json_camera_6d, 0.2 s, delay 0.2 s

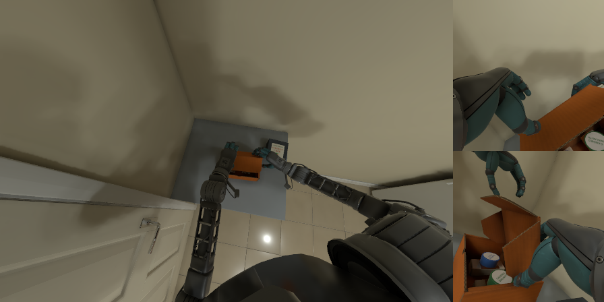R 175 48 827, -63 0 77, -51 -76 -41, 76, tips 16 5 126, 21 96 125, 4 95 125, -13 93 122. L 33 18 699, 20 -15 97, -24 95 20, 55, tips 15 -12 124, 21 -82 125, 4 -82 126, -13 -83 122. Base. Head -24 68. Camera 912, 0 -38 -93
{"right": {"position": [0.175, 0.048, 0.827], "rotation": [-0.586, 0.652, -0.481, -0.506, -0.758, -0.413], "gripper": 0.076, "thumb": [0.016, 0.005, 0.126], "index": [0.021, 0.096, 0.125], "middle": [0.004, 0.095, 0.125], "ring": [-0.013, 0.093, 0.122]}, "left": {"position": [0.033, 0.018, 0.699], "rotation": [0.950, 0.268, -0.158, -0.236, 0.951, 0.198], "gripper": 0.055, "thumb": [0.015, -0.012, 0.124], "index": [0.021, -0.082, 0.125], "middle": [0.004, -0.082, 0.126], "ring": [-0.013, -0.083, 0.122]}, "base": [0.000, 0.000, 0.000], "head": [-0.425, 1.186]}

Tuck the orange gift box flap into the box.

{"right": {"position": [0.175, 0.054, 0.833], "rotation": [-0.587, 0.655, -0.475, -0.505, -0.755, -0.417], "gripper": 0.081, "thumb": [0.016, 0.000, 0.125], "index": [0.021, 0.097, 0.125], "middle": [0.004, 0.095, 0.125], "ring": [-0.013, 0.091, 0.122]}, "left": {"position": [0.082, 0.022, 0.693], "rotation": [0.935, 0.328, -0.137, -0.309, 0.940, 0.144], "gripper": 0.055, "thumb": [0.015, -0.011, 0.124], "index": [0.021, -0.082, 0.125], "middle": [0.004, -0.082, 0.126], "ring": [-0.013, -0.083, 0.122]}, "base": [0.000, 0.000, 0.000], "head": [-0.424, 1.186]}
